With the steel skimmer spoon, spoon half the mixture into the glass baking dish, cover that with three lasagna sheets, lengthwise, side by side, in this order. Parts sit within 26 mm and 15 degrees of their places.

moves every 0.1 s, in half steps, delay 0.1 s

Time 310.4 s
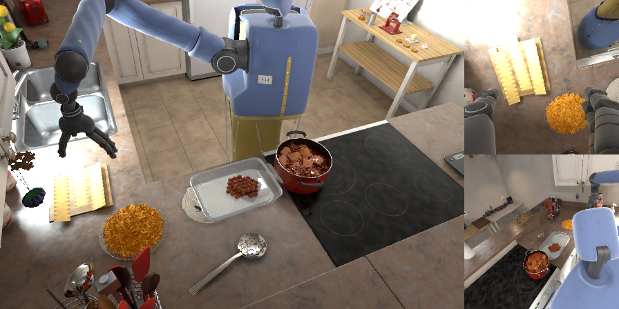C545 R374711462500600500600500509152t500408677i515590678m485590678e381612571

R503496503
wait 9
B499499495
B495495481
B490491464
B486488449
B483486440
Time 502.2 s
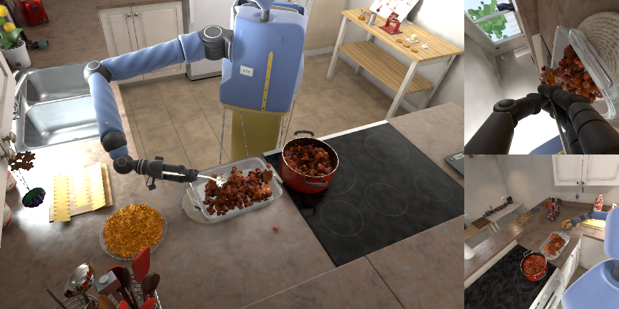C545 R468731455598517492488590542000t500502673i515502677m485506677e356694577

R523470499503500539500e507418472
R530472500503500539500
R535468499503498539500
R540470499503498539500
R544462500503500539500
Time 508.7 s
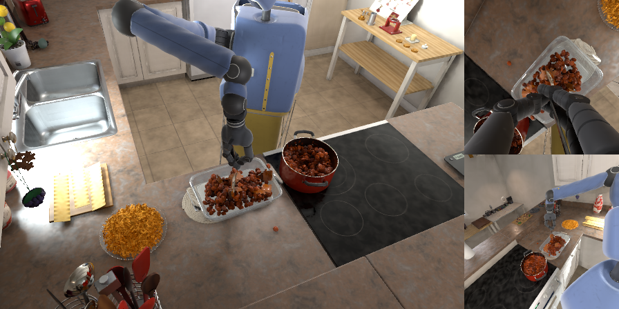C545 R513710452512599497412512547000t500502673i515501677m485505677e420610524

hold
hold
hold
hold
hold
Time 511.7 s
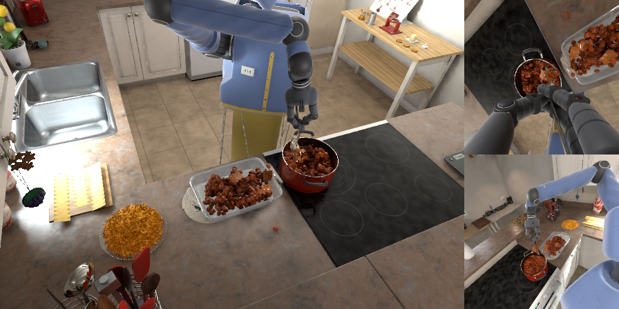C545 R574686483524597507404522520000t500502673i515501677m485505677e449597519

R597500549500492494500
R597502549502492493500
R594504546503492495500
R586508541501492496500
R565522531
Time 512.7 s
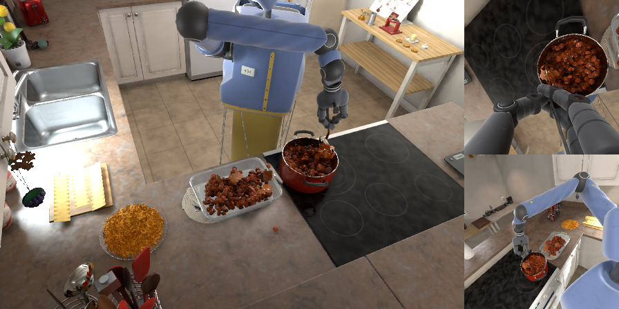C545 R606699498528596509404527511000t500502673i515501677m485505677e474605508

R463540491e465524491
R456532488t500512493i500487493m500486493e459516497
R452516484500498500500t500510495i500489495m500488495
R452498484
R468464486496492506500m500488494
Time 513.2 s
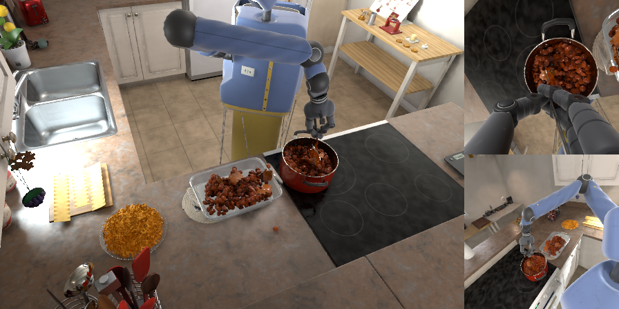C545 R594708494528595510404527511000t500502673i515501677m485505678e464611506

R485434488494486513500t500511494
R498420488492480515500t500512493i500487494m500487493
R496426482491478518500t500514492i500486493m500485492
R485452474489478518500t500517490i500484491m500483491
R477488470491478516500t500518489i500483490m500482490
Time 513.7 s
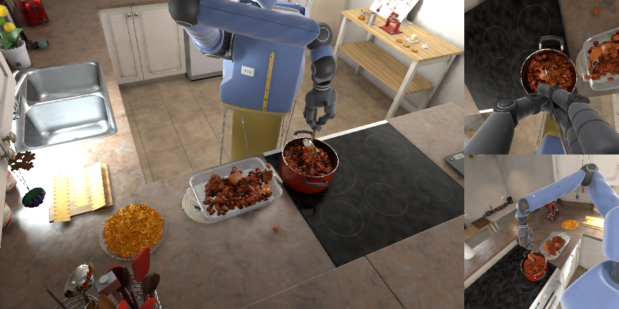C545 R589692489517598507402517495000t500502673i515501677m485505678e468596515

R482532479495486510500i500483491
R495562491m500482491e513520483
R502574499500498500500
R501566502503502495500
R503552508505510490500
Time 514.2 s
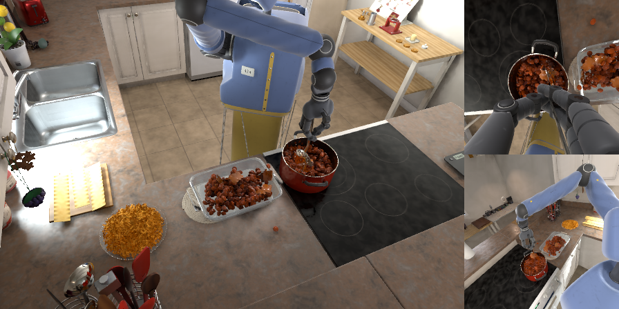C545 R586706485512599507402513486000t500502673i515501677m485505677e472598513

R504538513504518488500
R510522522506526487500
R513508527508532485500
R510506528506530481500
R501510523507526477500
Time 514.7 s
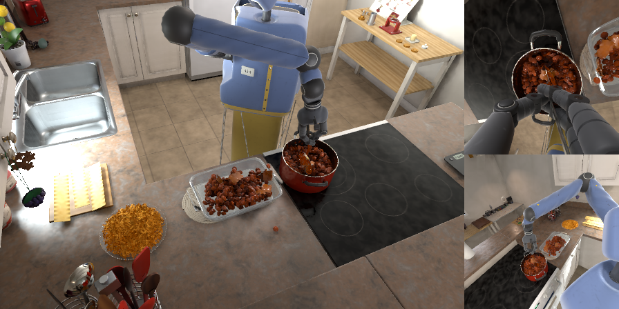C545 R588712490524597508403524508000t500502673i515501677m485505678e462608507

R485520511511516469500
R468530498511506465500
R461536490512502460500
R463542491511500458500e366632510
R470546493509500459500e377638516
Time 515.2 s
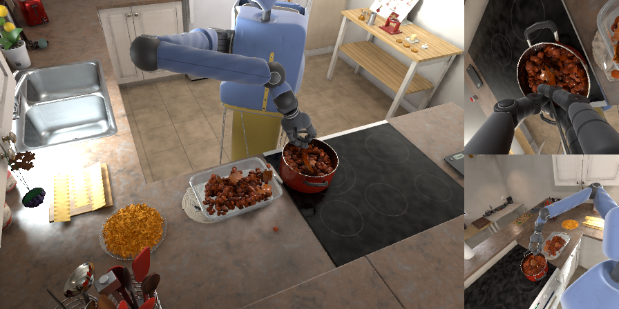C545 R581719490552585512415549521000t500502673i515501677m485505678e434632505

R475546494509500459500e388644523
R475546496509500459500
R477538495510500461500
R482524496510500461500
R484508495508500461500
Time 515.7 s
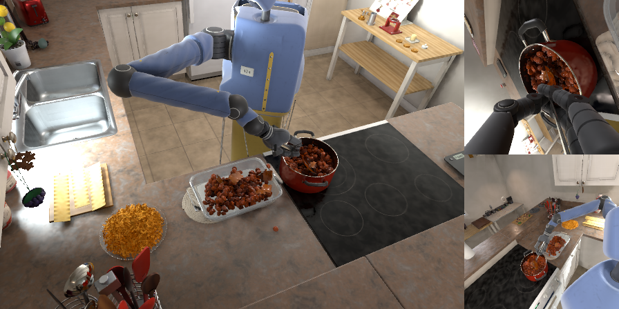C545 R573728488576562519435571526000t500502673i515501677m485505678e407664511

R477500493508500461500
R468500492509500459500
R463504491511500456500
R463506491511500456500
R468508492511500458500
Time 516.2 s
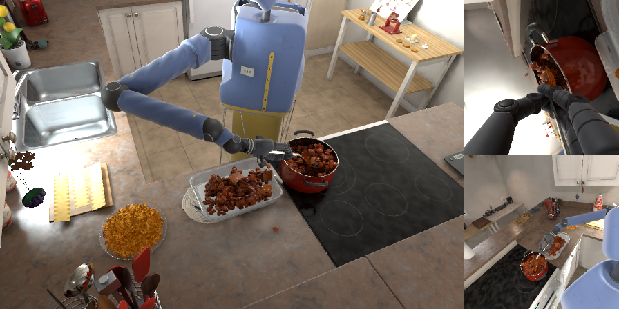C545 R565729486592533522461586532000t500503673i515501677m485505678e391690523

R472508493511500458500e473604551
R477502493509500459500
R475494496509500463500
R477488495508500468500
R480482496506500475500
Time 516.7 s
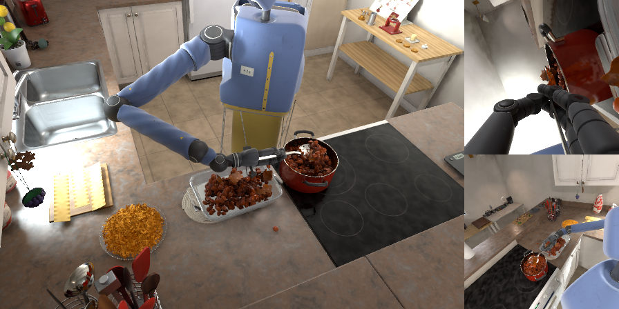C545 R557728484597499524491591540000t500503673i515501677m485505678e385714535

R491488499506500485500
R500494500
hold
R503498501499502498500
hold
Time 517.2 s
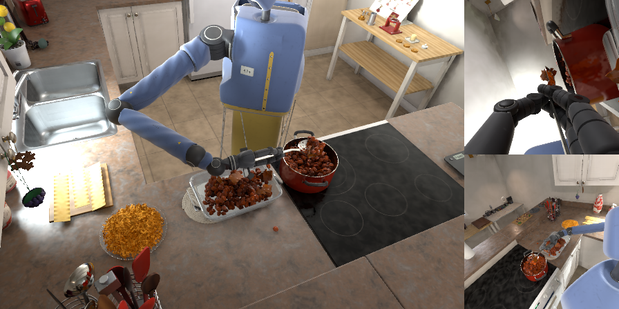C545 R555726483597490524499591542000t500503673i515501677m485505678e384721539

R501498504501500497500
hold
R504498501
hold
hold
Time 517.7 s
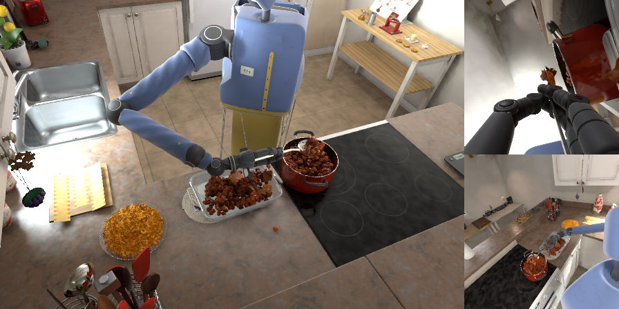C545 R555726483597489523500590543000t500503673i515501677m485505678e384722539

hold
R478498499502502499500
R452498495504506499500
R423500490508510499500
R407500487511510501500
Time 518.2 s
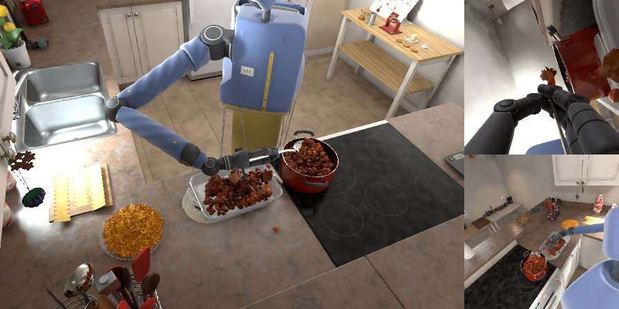C545 R548726482597489520501590544000t500503673i515501677m485505678e381722543

R398500486511512501500e445484574
R398500486511512501500e446482577
R396500487511512501500
R395500489509510501500
R397504495506510504500
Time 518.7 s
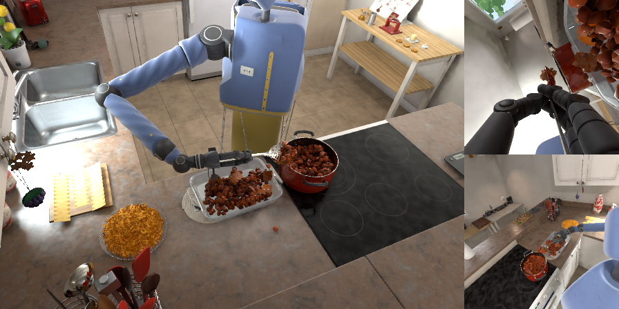C545 R519727478599489508505585553000t500503673i515501677m485505678e367718563

R398504499501508508500
R400506504499506509500
R402508504497506510500
R400508504498508511500
R405506505498506513500e473452558
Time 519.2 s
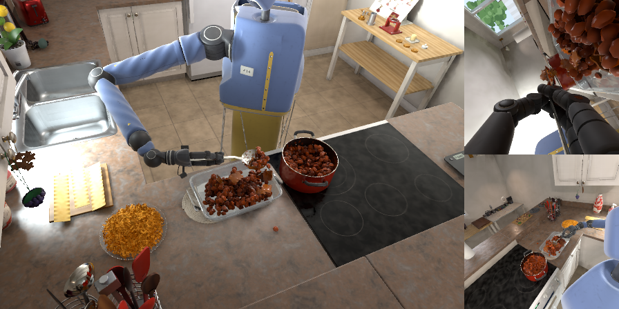C545 R491730478600497500502585553000t500503673i515501677m485505678e356709582

R422498505496504520500
R446486503495502529500
R477478501494500534500
R504472501494498538500
R524470502494496538500
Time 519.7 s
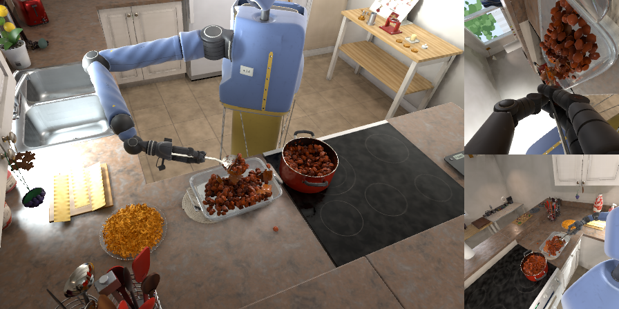C545 R476729479598520496484585550000t500503673i515501677m485505678e351694592

R530470502494496538500
R535470503496496539500
R539466504496498539500
R543462502498498539500
R547460501498498539500
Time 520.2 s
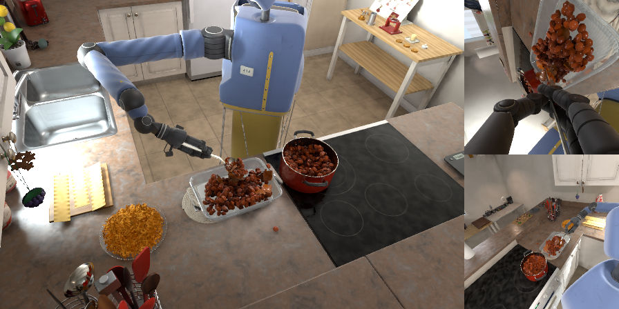C545 R483722479585552497455577545000t500503673i515501677m485505678e353679582

R551458502498498539500e540418425
R553458501501498540500
R555460500501498540500
R559462501500498538500
R562468502500498538500
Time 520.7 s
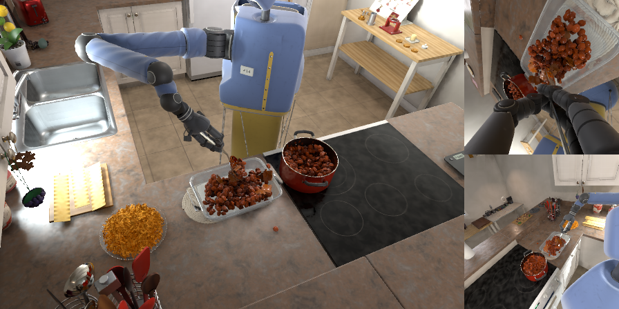C545 R496713479562578498430556544000t500503673i515501677m485505678e364658561

R564472502500498538500
R566478501501498540500
R566482503501498540500e611400416
R568488502500498538500e622388429
R564492502500498536500e623386446
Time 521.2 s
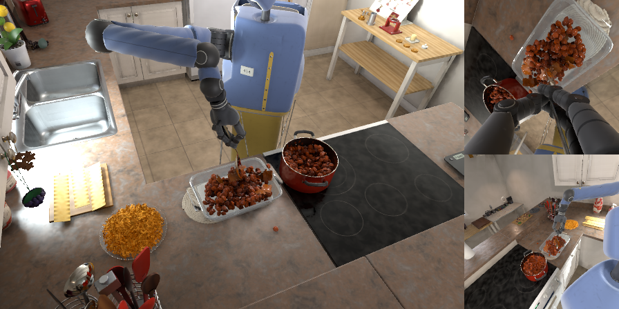C545 R512708478532595499415529543000t500503673i515501677m485505678e388633537

R550494504500500530500e607406462
R535496505499500522500e581434477
R518498502e543468490
R504498501499500504500
hold
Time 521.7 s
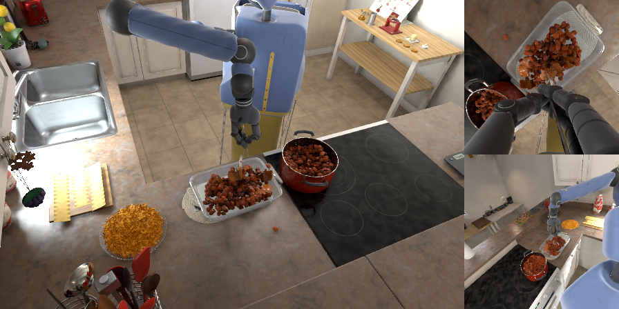C545 R521708479513599499411512543000t500503673i515501677m485505678e412612528

hold
hold
hold
hold
hold
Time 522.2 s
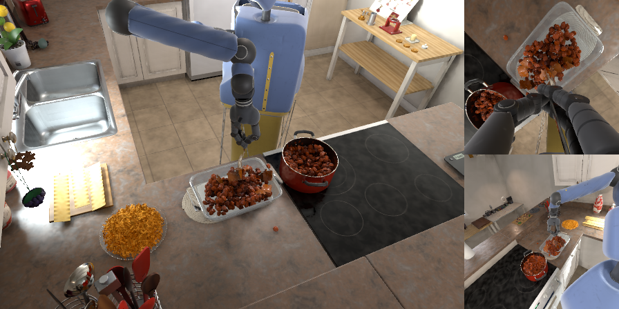C545 R521708478513599499411512543000t500503673i515501677m485505678e413611528

hold
hold
hold
hold
hold
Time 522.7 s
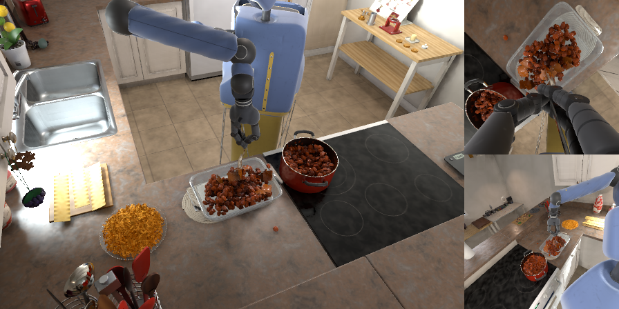C545 R520708478513599499411512543000t500503673i515501677m485505678e413611528

hold
hold
hold
hold
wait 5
R512464504498506501500e513460521
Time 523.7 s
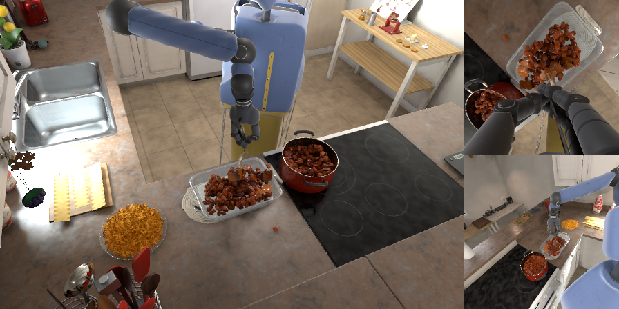C545 R520708478513599499411512543000t500503673i515501677m485505678e413611528

R526432508498514501500e524434532
R542426513497524499500e524448521
R553442514499534496500e523474505
R555460513499538496500
R555472513497538497500
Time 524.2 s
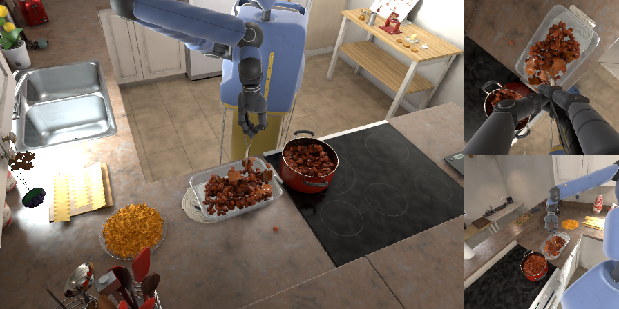C545 R528695481513599495419514557000t500503673i515501677m485505678e419600532

R556476515496538495500
R557474519498538494500e530474502
R558474521499538496500e541456514
R564476521497536497500e546462505
R575484521496536495500e551480489
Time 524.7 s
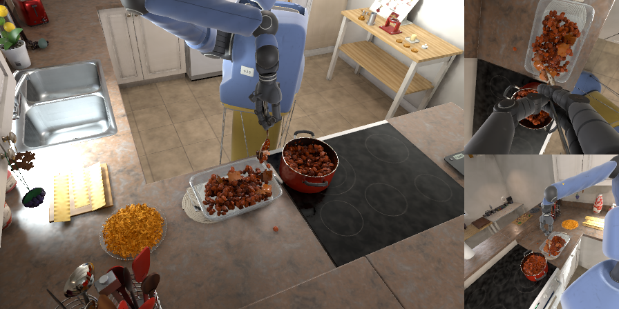C545 R542688484514598488445518582000t500503673i515501677m485505678e429593532

R585490522496538495500e562488477
R597498524498538494500e579490471
R606504527499536496500
R605510528497532497500
R593520525497530497500
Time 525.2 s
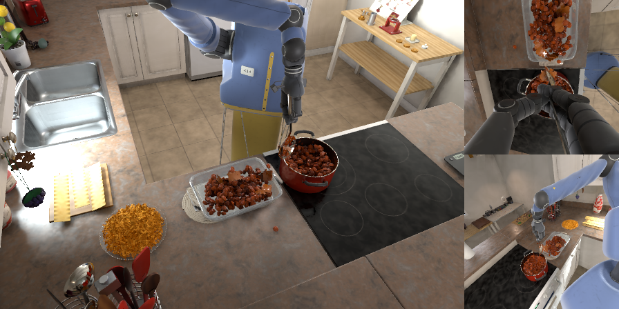C545 R565687489512597481477521595000t500503673i515501677m485505678e450588527

R558540516499520496500
R523560507e523530469
R503570501499502498500e506536468
R501570502e504538469
R504564501500494500500e500538470
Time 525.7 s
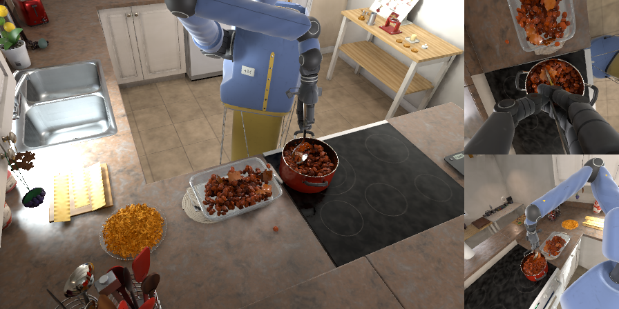C545 R579700492510597478492523597000t500503673i515501677m485505678e464592519

R506554498500486500500e495536474
R508530491500476500500e485526482
R506510485500466500500
R505502484500462500500e474528486
R509500482500460500500e475536481
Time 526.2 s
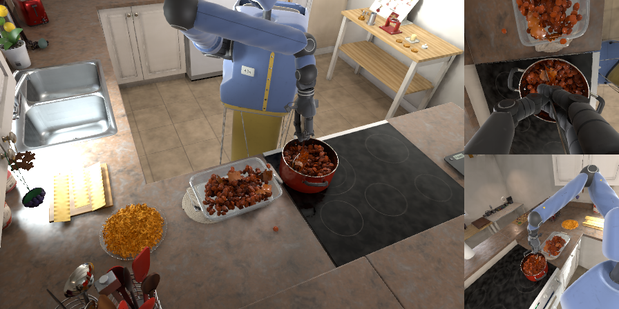C545 R580711490515597481473523594000t500503673i515501677m485505678e462601513

R511500482500460500500
R513500481498462501500
R513500483498462501500
R516498486497460499500
R516498486497460499500
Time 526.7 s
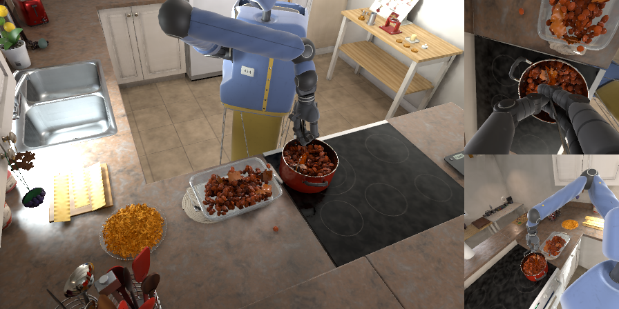C545 R582711486519597487445522580000t500503673i515501677m485505678e460604511

R516498486497462497500
R519498487499462496500
R518498490499462498500e501502497
R520498491497462499500
R521496493497462499500
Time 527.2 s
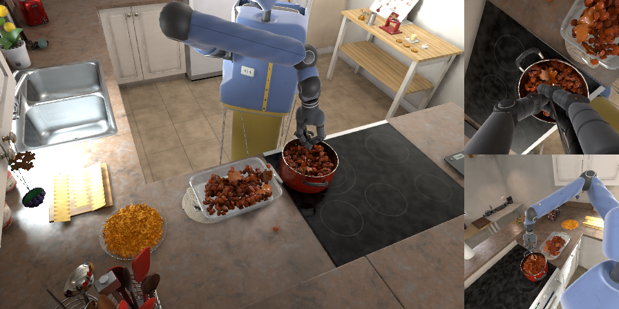C545 R585712482523597496420521556000t500503673i515501677m485505678e461606510

R523498492499460498500
R521498495499462496500
R521500499498462494500
R520502508499462492500
R514508516502466487500
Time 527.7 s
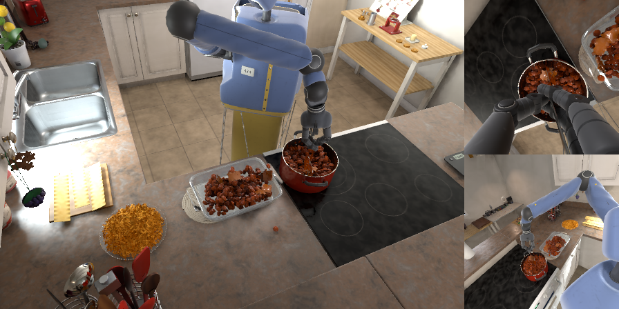C545 R590711481524597504406522524000t500503673i515501677m485505678e466605509

R503518522506472479500
R485526511509482470500
R471532495512494462500
R464540487516500459500e361624482
R466546486516500459500
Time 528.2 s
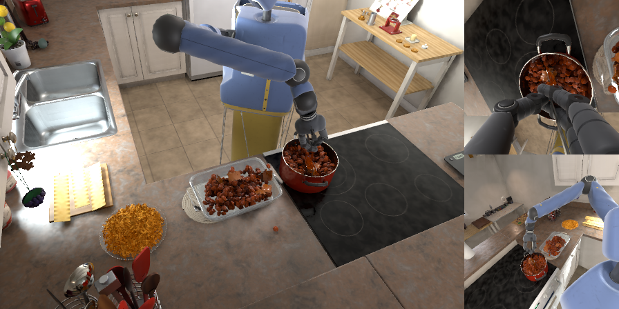C545 R587717483542589516409542507000t500503673i515501677m485505678e444623504

R471550491516500459500
R478550493517502458500
R480550492517502458500
R483544493516502459500
R485530492514502461500
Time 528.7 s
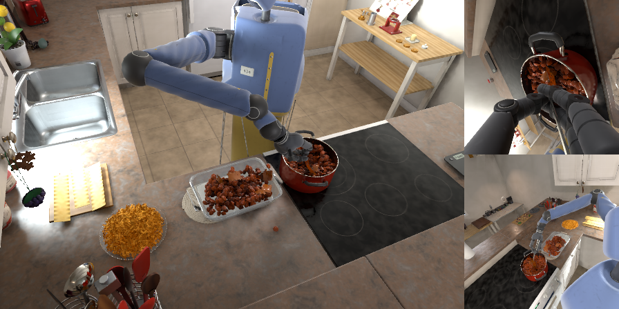C545 R580726480566570527425565514000t500503673i515501677m485505678e423649504

R485514492514502461500
R476504491514502459500
R467502490516502459500
R463504489517502458500
R465504489516502459500
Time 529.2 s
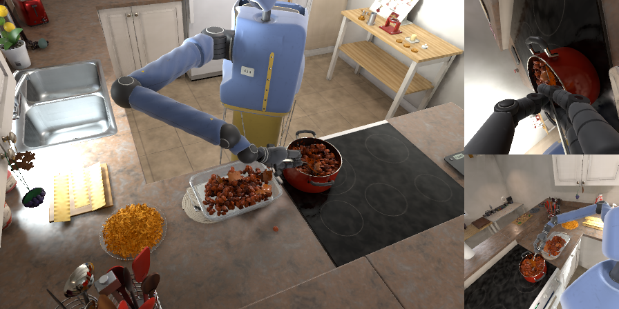C545 R573730477584542534449583523000t500503673i515502677m485505678e406678511

R465504495516502461500
R466502499516502461500e465614546
R466498501515500463500
R469490502514500466500
R473484503513500470500
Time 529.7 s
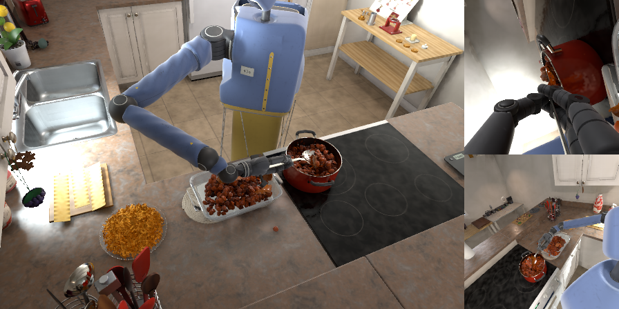C545 R563730475593507537479591535000t500503673i515502677m485505678e396705521

R478482503511500477500
R488486502506500485500
hold
hold
hold
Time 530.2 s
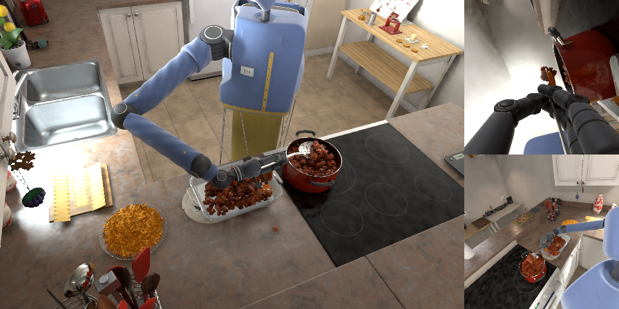C545 R557726476592490537493591541000t500503673i515502677m485505678e394718527

hold
R503498501
hold
R490498501502504499500
R465498501504508499500
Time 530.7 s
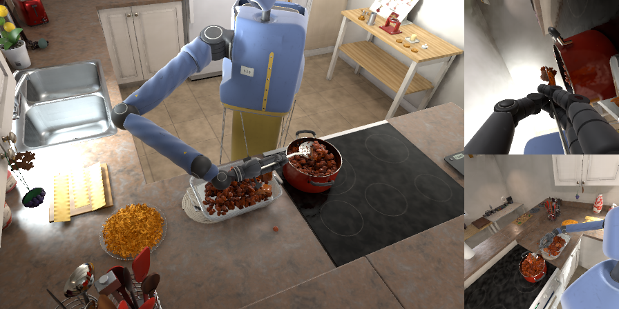C545 R558726475592489537494591541000t500503673i515502677m485505678e394718527

R433498502504514499500
R408498502504518499500
R394500500504522499500
R390500499506522498500
R392500499506522498500e430492600
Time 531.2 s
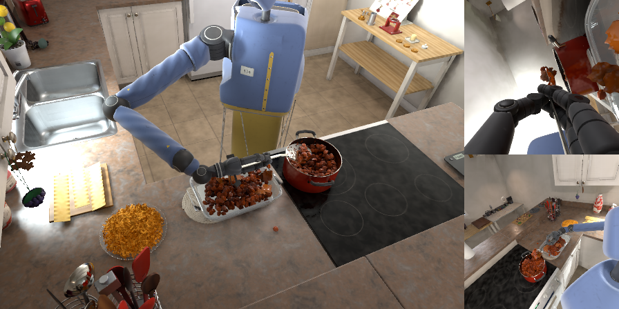C545 R538727475597488523500589545000t500503673i515502677m485505678e379719545

R392498499504522501500e436484598
R393498496503518501500
R394502494501514502500
R394506492501512504500
R396504491502510506500
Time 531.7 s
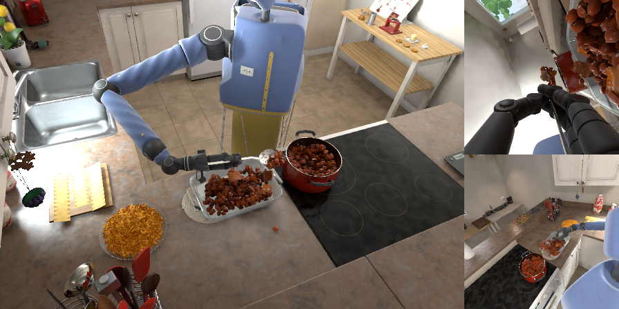C545 R506728473599490504507588547000t500503673i515502677m485505678e361714573

R397504490500510506500
R397504490499508504500
R397504489499508504500
R399504490500508506500e480470547
R399504490500510506500
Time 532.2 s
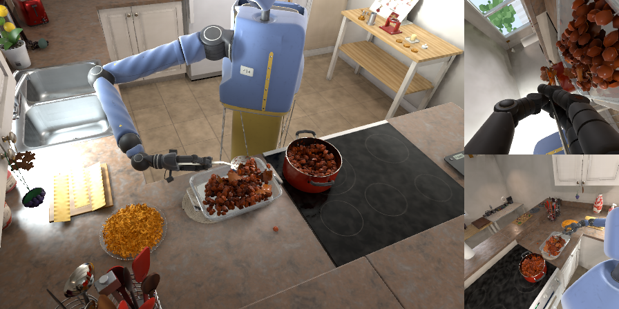C545 R479729470600495495507588546000t500503673i515502677m485505678e355708586

R401504489498510507500
R399506490498508507500
R399504490500508506500
R406500490501508508500
R414494489501508515500
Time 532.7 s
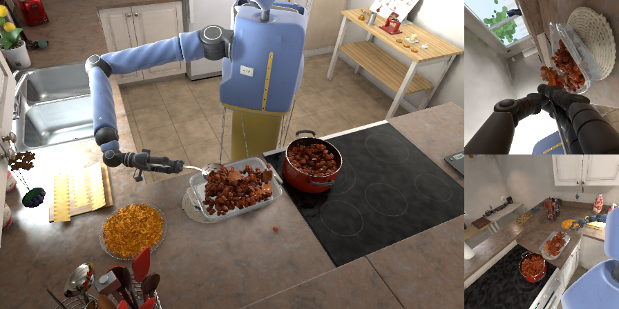C545 R451732467599501487505589545000t500503673i515502677m485505678e351701597

R439486489499506523500
R474476492501502534500e497450491
R505470496502500537500e497452480
R525470498505498539500e505448471
R533470497505498539500e504444463
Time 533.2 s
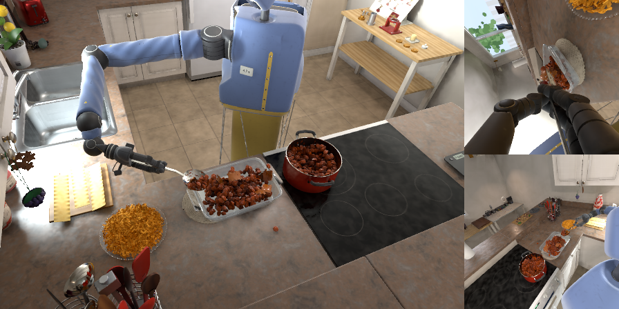C545 R438729464595524482487588546000t500503673i515502677m485505678e349689598

R537468498503498541500e507446458
R541466497503498541500e513444451
R545460495505498539500
R549456494507498538500
R551456493507498540500
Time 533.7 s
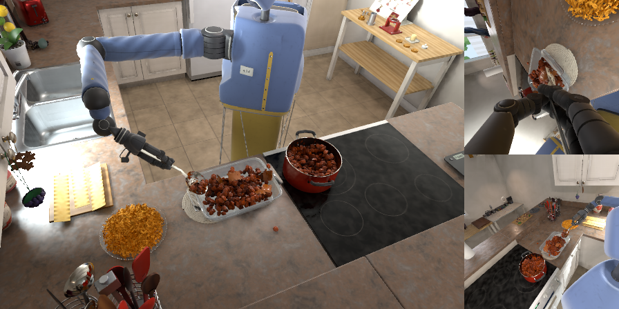C545 R448721463579559485455574550000t500503673i515501677m485505678e353671584

R555458494507498540500
R559460493507498540500
R561464492507498538500
R565468493507498538500
R567474492505498539500e570406413
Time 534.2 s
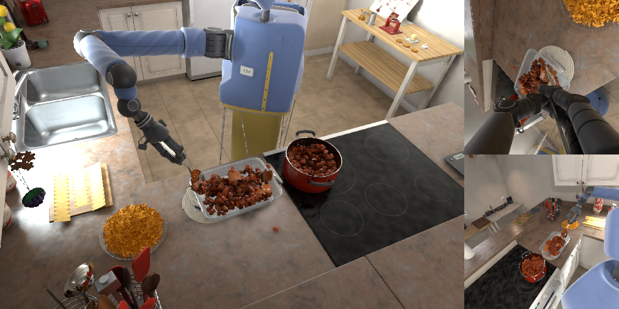C545 R461713461554584489432551553000t500503673i515501677m485505678e364652563

R569480491505498539500e582384419
R569484491507498538500e596374423
R567488492507500538500e606380426
R557492493505500534500e602400438
R544496498503500527500e582428455
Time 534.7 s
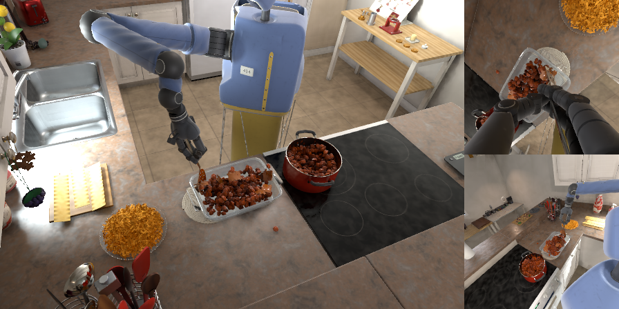C545 R476710458526597495419524554000t500503673i515501677m485505678e384627546

R525498500501500516500e554456471
hold
R503496503501500502500
hold
hold
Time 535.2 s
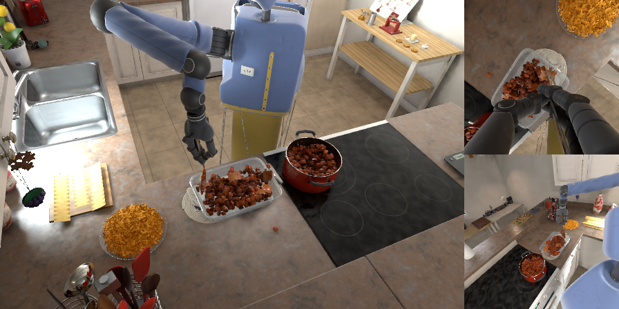C545 R481710458513599496417513554000t500503673i515501677m485505678e396615540

hold
hold
hold
R510464505499498498500e512464517
R520434510501496496500e524430534
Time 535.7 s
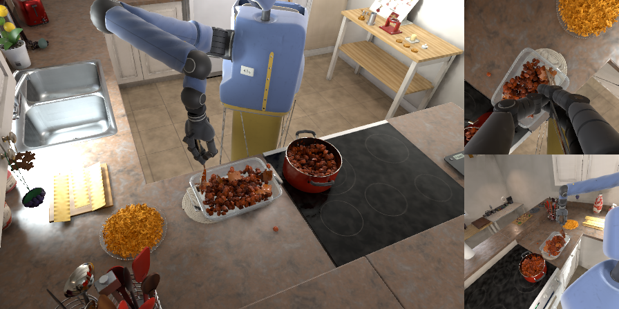C545 R482710458512599496417512554000t500503673i515501677m485505678e397615540

R542428519499494492500e524432534
R564448527501492489500e510468518
R574466530500492487500e499498503
R575478529501492485500e494514494
R578482531501492485500e493518492
